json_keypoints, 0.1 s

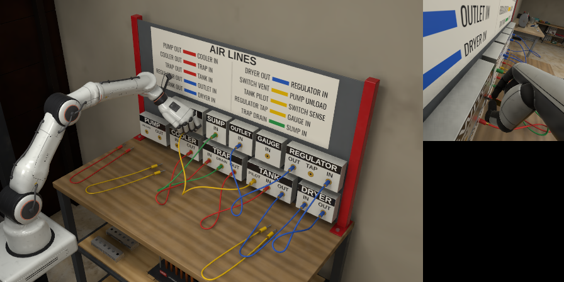R 828 -120 212, 41 1 -91, 0 -100 -1, 0, tips 25 50 155, 26 79 157, 9 64 89, -14 62 79, -31 59 72. Base. Camera -499 -1284 1251, 67 53 -53, 62 -78 0
{"arm": {"points": [779.4, -121.4, 321.8, 828.3, -110.3, 212.3, 828.4, -130.3, 212.1], "thumb": [25.3, 50.5, 154.7], "index": [25.9, 79.2, 157.0], "middle": [9.0, 64.1, 88.6], "ring": [-14.4, 61.7, 78.9], "little": [-31.2, 59.5, 71.7]}, "base": [0.0, 0.0, 0.000]}

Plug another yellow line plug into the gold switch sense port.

{"arm": {"points": [783.9, -121.9, 321.5, 832.8, -110.6, 212.0, 832.9, -131.1, 211.8], "thumb": [26.4, 57.3, 151.6], "index": [26.9, 73.1, 153.8], "middle": [9.1, 64.1, 88.7], "ring": [-15.0, 61.5, 79.1], "little": [-31.3, 59.4, 71.2]}}
